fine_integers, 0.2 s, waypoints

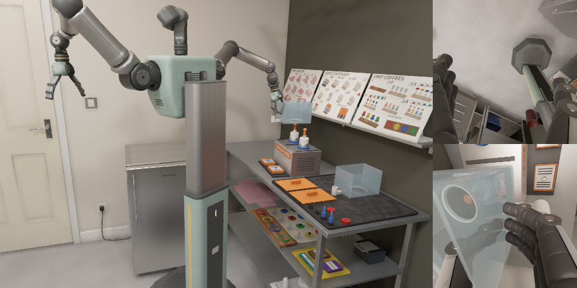R 3 -833 387, -17 -23 -96, 59 76 -29, 0, tips 0 -10 144, 23 6 146, 0 6 146, -23 6 146. L 392 399 565, 0 0 -100, 0 -100 0, 126, tips 0 76 145, 23 -74 147, 0 -74 147, -23 -74 147. Base. Camera -1056 958 728, 65 -71 -27, -74 -68 1
335,-83293,38712,-9787,-28642,4214,0,0,-1019,14381,2303,586,14594,0,579,14589,-2303,571,14581,39166,39853,56453,-31413,-1,30,12610,0,7573,14486,2303,-7408,14654,0,-7408,14653,-2303,-7408,14653,0,0,0

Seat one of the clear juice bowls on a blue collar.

317,-82834,36564,-9863,-28436,4532,0,0,1510,12805,2303,-795,13924,0,-798,13912,-2303,-812,13911,39174,39877,56436,-31427,0,34,12610,0,7574,14486,2303,-7410,14652,0,-7410,14652,-2303,-7410,14652,-5,-9,4
